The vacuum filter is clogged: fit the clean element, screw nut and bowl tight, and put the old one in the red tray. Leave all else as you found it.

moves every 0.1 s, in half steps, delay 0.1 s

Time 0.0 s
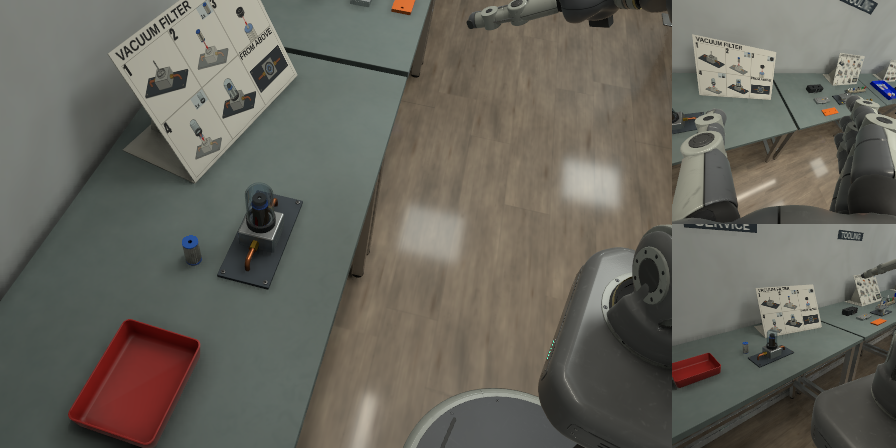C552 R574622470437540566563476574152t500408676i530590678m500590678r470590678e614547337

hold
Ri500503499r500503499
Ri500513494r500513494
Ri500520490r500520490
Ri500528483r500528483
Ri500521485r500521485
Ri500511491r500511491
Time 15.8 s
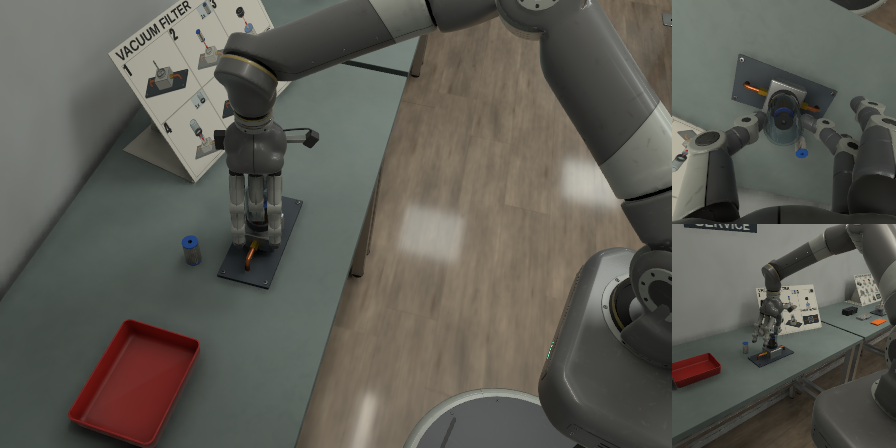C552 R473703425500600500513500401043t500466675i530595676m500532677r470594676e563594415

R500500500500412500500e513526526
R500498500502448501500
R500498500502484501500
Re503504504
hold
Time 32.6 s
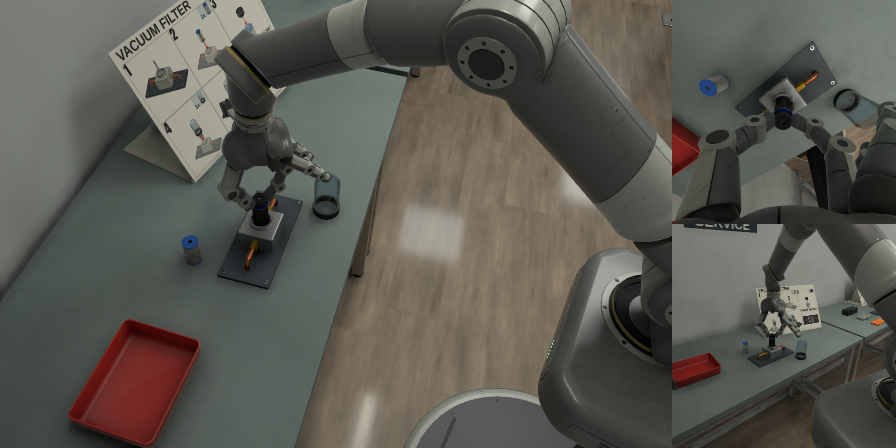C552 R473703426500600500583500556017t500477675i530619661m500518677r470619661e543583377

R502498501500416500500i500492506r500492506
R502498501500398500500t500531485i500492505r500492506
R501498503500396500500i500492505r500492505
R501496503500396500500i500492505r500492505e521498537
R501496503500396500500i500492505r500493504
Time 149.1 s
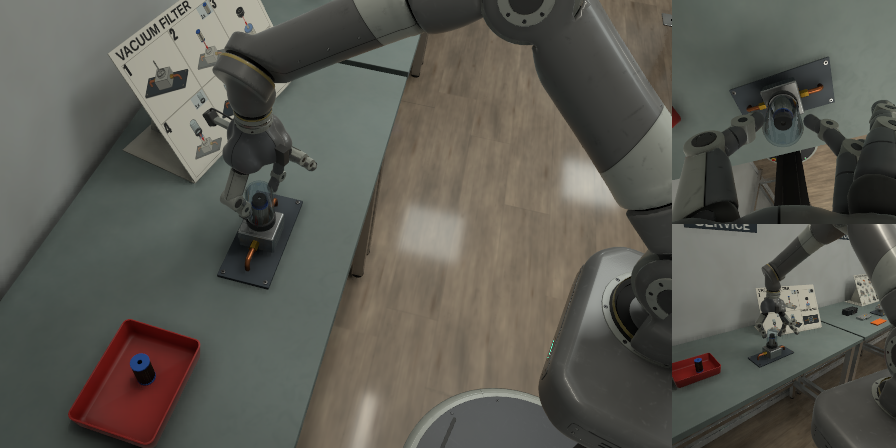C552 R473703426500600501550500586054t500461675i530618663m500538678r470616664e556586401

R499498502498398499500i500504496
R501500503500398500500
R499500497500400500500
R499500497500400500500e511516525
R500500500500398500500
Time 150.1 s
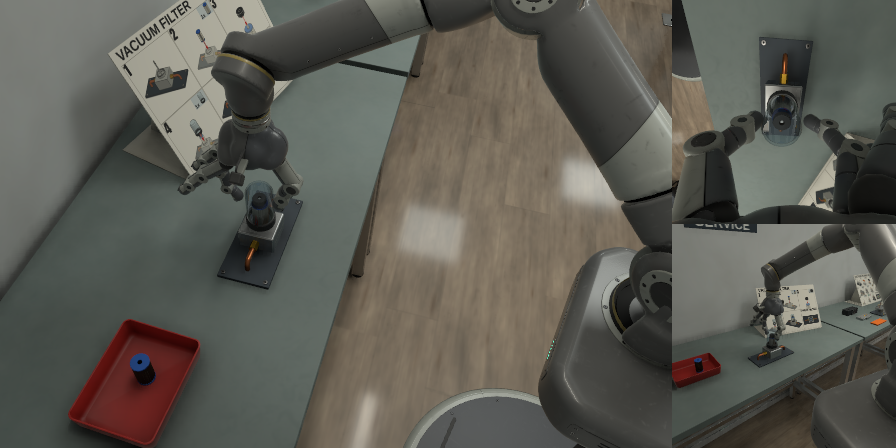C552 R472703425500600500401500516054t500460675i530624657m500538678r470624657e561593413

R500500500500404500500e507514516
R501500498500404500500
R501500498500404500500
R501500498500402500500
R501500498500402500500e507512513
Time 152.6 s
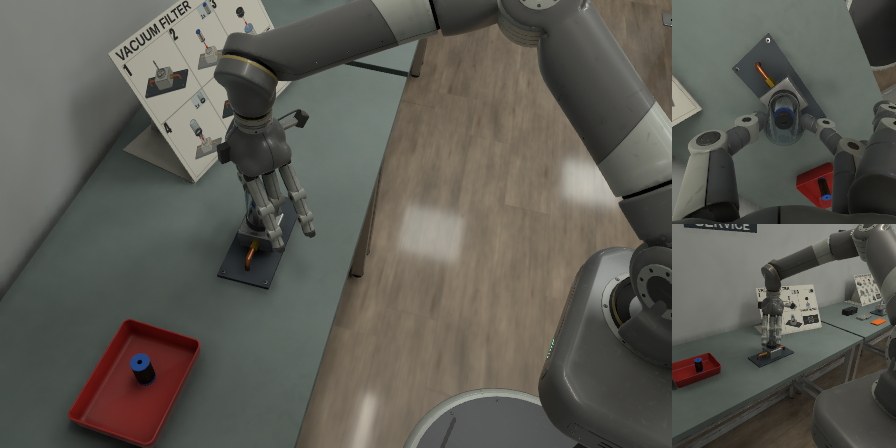C552 R473703425500600500549500413043t500466676i530616664m500532677r470616664e565599420

R499498497500604500500i500492505r500492505e471456445
R498498499500604500500i500492505r500492505
R498498499500602500500i500492505r500493504
R498498499500600500500i500492505r500492504
R498498499500600500500i500492504
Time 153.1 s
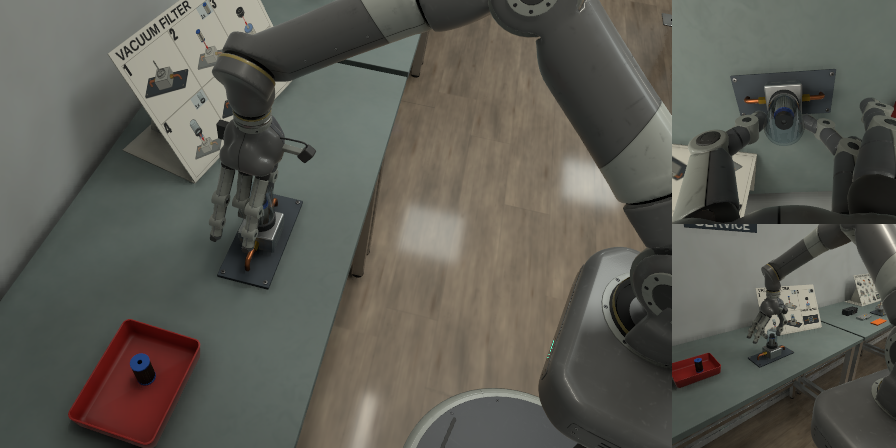C552 R473703425500600500454500411043t500466675i530604672m500532677r470604672e559590408

R498498499500602500500t500534487r500494503
R497498498500602500500i500496502r500494502
R497498498502602501500i500497501
R497500501502602501500
R497500501500604500500
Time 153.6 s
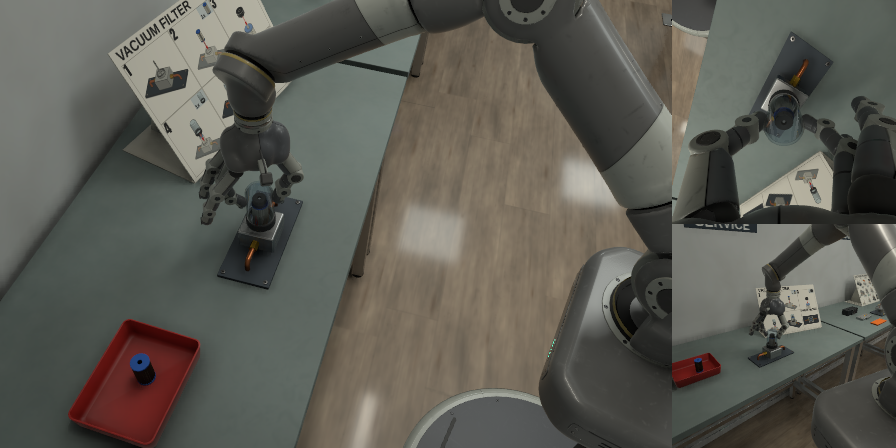C552 R473703425500600500401500488043t500466676i530595676m500532677r470594676e556586402

R497498501500606500500e488494480
R497498501500606500500
R497500501500606500500
R496500503500606500500
R498498503500606500500
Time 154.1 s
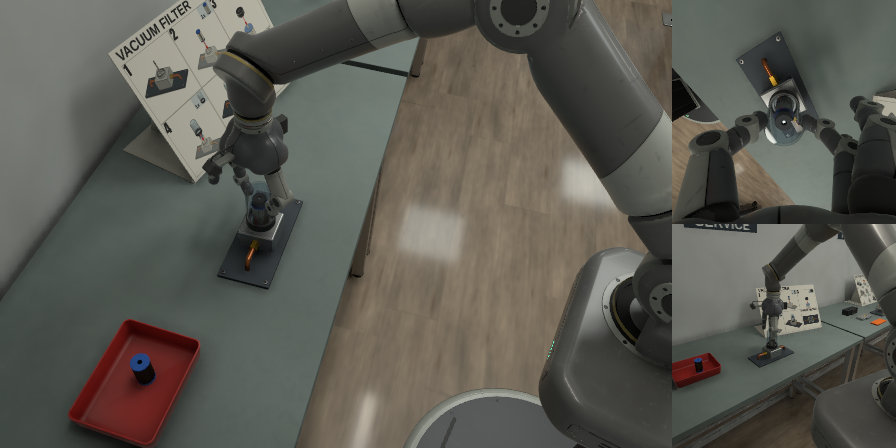C552 R473703425500600500438500578043t500466676i530595676m500532677r470594676e552584396

R498498503500606500500
R499500502500606500500
R499498502500604500500
R499498502500606500500e486498476
R501498503500606500500
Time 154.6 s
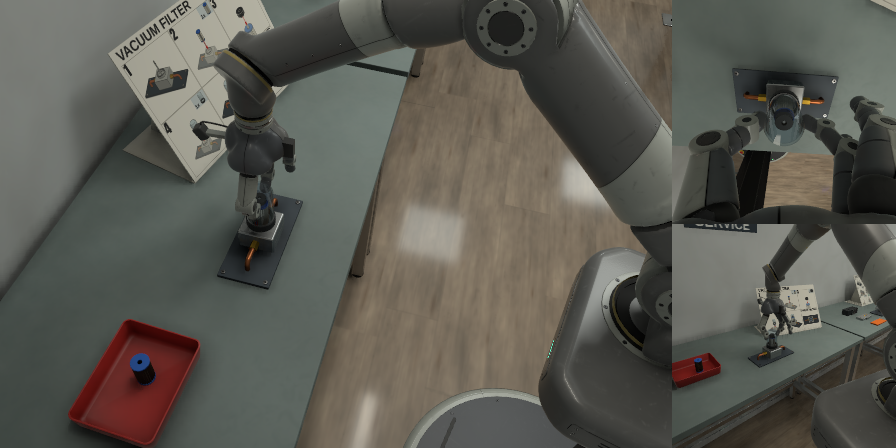C552 R473703425500600500534500594043t500466676i530595676m500532677r470594676e548583387

R501498503500606500500
R501500503500606500500
R502500501500606500500
R502498501500604500500
R502500501500604500500e485504473
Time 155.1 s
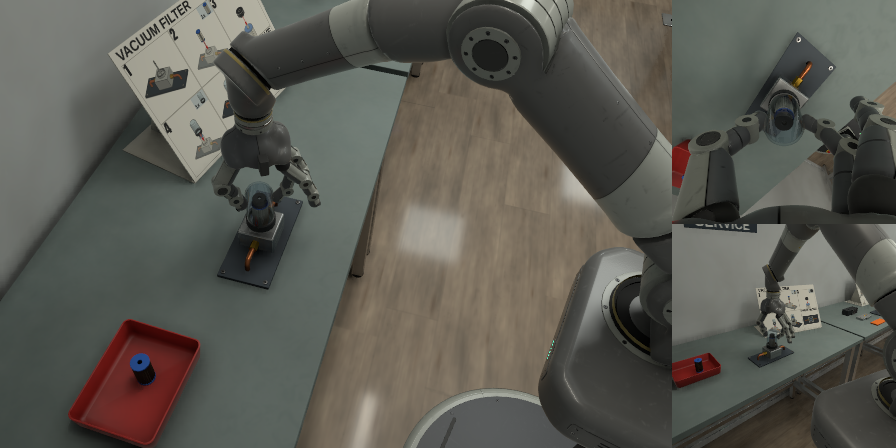C552 R473703425500600500598500521043t500466676i530595676m500532677r470594676e544583379

R502498501500574500500
R502498501500530500500
hold
hold
Rt500523493m500466488
R502498501500498500500t500505499m500491499
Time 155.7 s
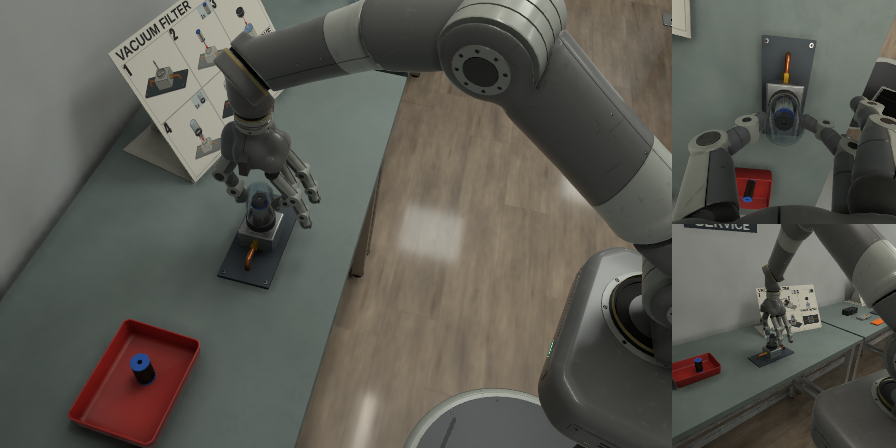C552 R473703425500600500597500478043t500466676i530595676m500532677r470594676e541584375

R502498501500494500500t500499500m500501500
R502500501500484500500t500498500m500502500
R502500501502448501500t500497500m500503500
R500500500500412500500m500503500
R501500498500398500500t500498500i500504498r500504498
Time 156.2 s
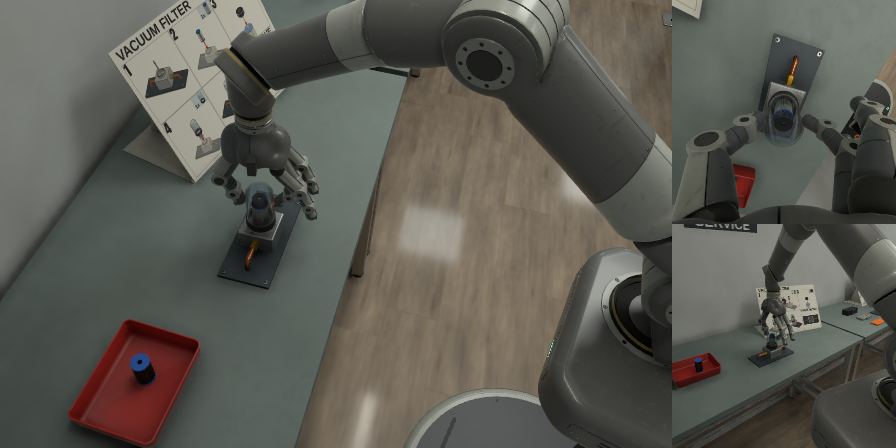C552 R473703426500600500600500506050t500462676i530595676m500535678r470594676e542583377

R500500500500396500500
R500500500500396500500e519498536
R499498502500396500500i500503499r500503499
R499498502499396502500i500513493r500512494
R498500499498398499500i500514492r500513493
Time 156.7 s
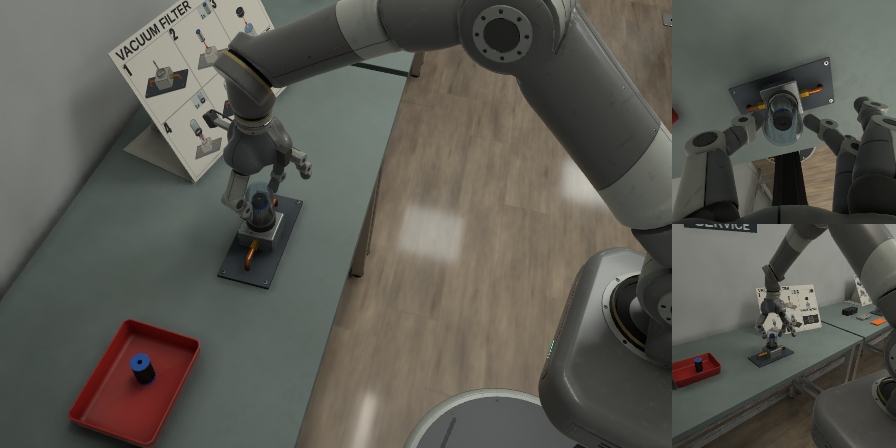C552 R473703426500600501549499587053t500461676i530600674m500537678r470599674e547582385

R500500500498398499500i500515490r500514492
R499500502500396500500i500511492r500512492
R500500500500396500500t500499500i500510493r500511492
R498500499500396500500
R498500499498396499500e517510532
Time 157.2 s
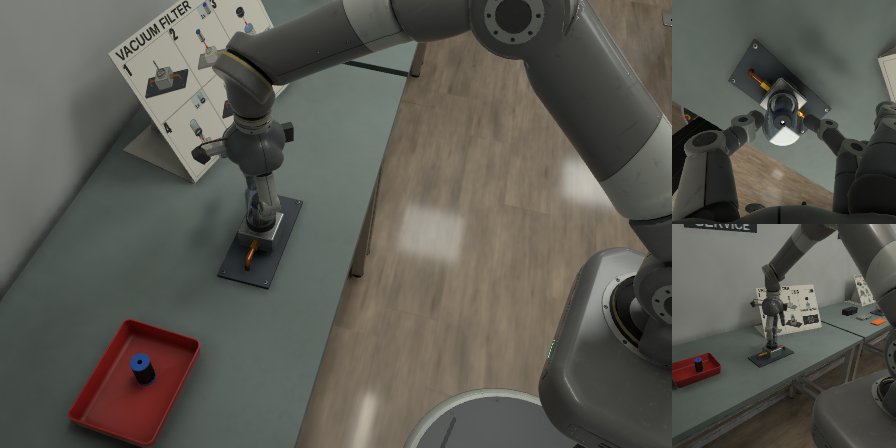C552 R472703426500600500453500588054t500460676i530621660m500537678r470619661e551583392

R500500500498398499500
R500500500500398500500i500501499r500502498
R501500498500396500500
R501500498500396500500i500502498
R500500500500398500500i500503497r500501499
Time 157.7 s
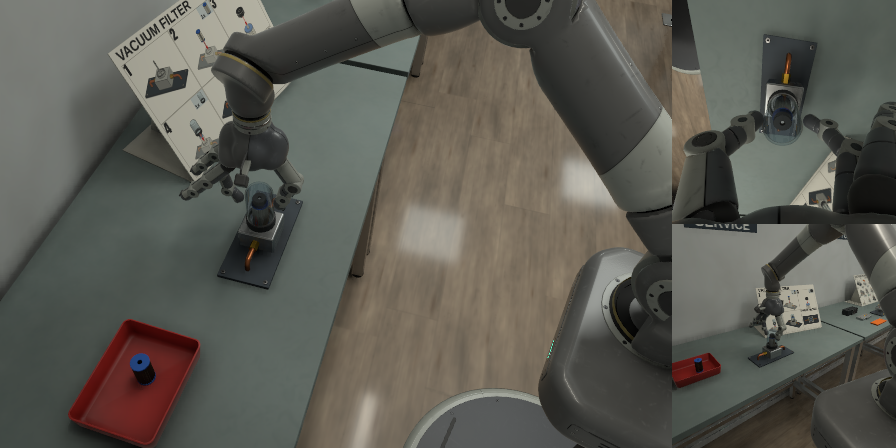C552 R472703425500600500400500508054t500460676i530622660m500537678r470623658e554586400

R500500500500398500500r500501499
R501500498500396500500i500504496r500501499e512514527
R501500498500396500500r500501499
R502502501500398500500
R500500500500398500500i500505496
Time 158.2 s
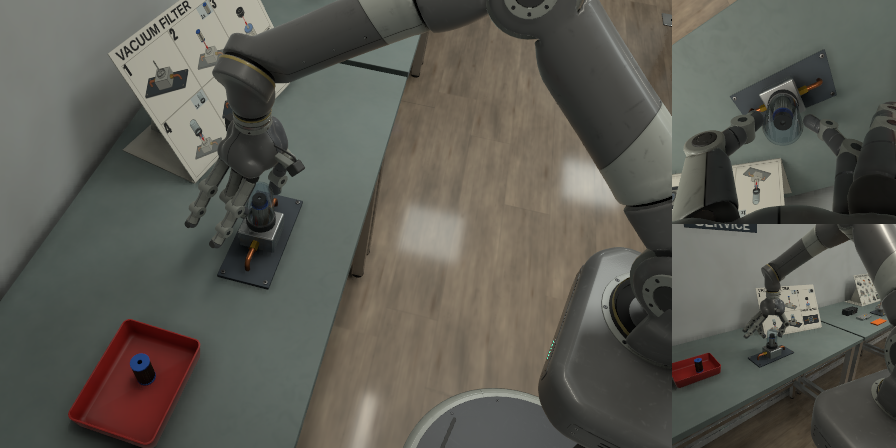C552 R472703425500600500439500421054t500460676i530622660m500537678r470624657e558588406

R501500498500396500500
R501500498500398500500i500503497
R502500501500402500500
R500500500500402500500
R502500501500404500500e510514519
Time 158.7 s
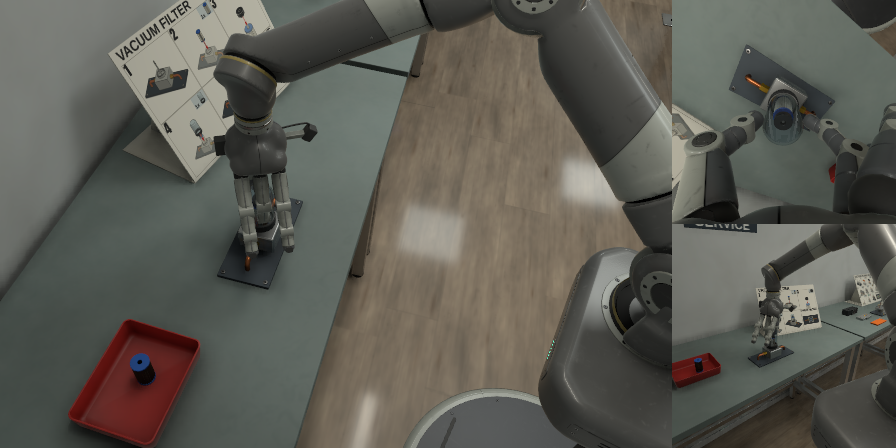C552 R473703425500600500531500405054t500460676i530625656m500537678r470624657e561591411

R502500501500436500500
R500500500500476500500i500499501
hold
hold
Rt500503500m500497500
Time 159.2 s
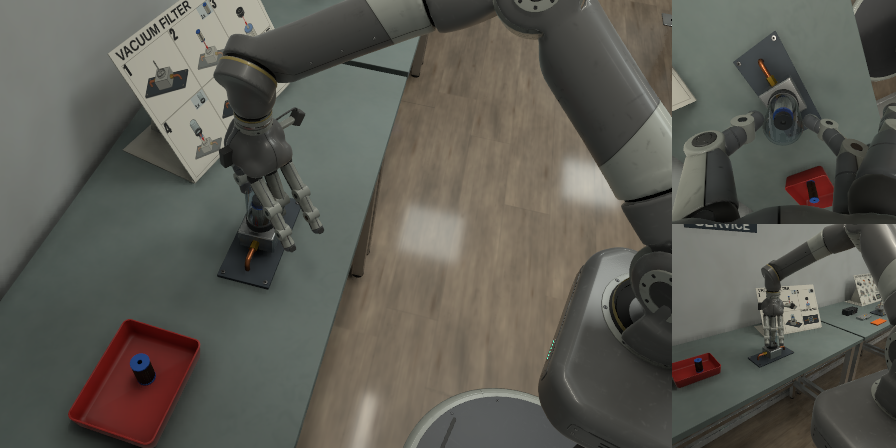C552 R473703425500600500565500424054t500460676i530625657m500537678r470624657e562593413

Rt500505500m500495500
Rt500505500m500495500
Rt500501500m500495500
Rt500504499m500495499
Rt500517495i500495504m500476492r500497503
Rt500529490i500493506m500459483r500494505
Rt500534487i500492506m500452477r500492506
